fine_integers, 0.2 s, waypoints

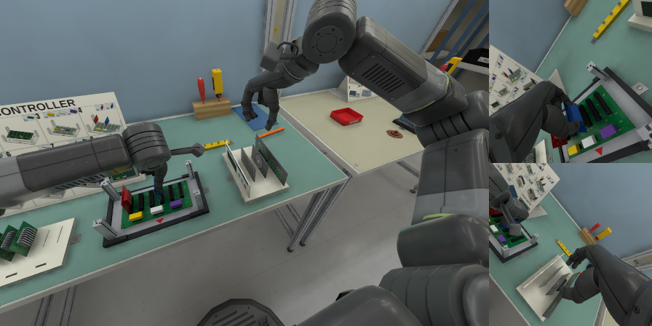R 442 -220 271, 0 0 -100, 94 34 0, 46, tips 15 16 124, 24 77 125, 6 78 125, -10 40 66, -21 40 60. L 502 66 86, -6 24 -97, -100 -1 6, 21, tips 14 -22 124, 14 -71 125, 7 -45 63, -10 -43 55, -22 -42 51. Base. Camera 99 -33 503, 65 -29 -70, -38 -92 2
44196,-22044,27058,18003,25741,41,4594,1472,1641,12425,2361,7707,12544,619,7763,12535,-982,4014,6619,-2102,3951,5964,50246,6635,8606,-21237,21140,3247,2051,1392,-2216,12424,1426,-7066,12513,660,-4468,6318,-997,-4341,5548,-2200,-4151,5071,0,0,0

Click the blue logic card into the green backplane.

44219,-22063,27038,18007,25747,44,4568,1466,1667,12422,2363,7698,12542,614,7785,12527,-985,4013,6568,-2080,3952,5979,50289,6664,8405,-21322,21100,3128,574,1685,-5094,11439,1961,-4327,11597,662,-4475,6319,-1010,-4367,5537,-2167,-4149,5065,4,8,-1
